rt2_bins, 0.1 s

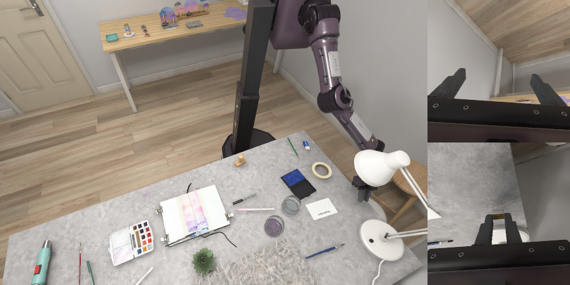R 324 -696 793, 3 -50 -87, 100 6 -1, 19. L 305 516 979, 22 53 -82, -94 34 -4, 110. Base. Camera -398 -1059 1776, 4 61 -79, 100 -8 -1

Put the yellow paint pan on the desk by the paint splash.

0 123 144 134 128 128 128 220 128 128 128 128 128 128 0 128 128 128
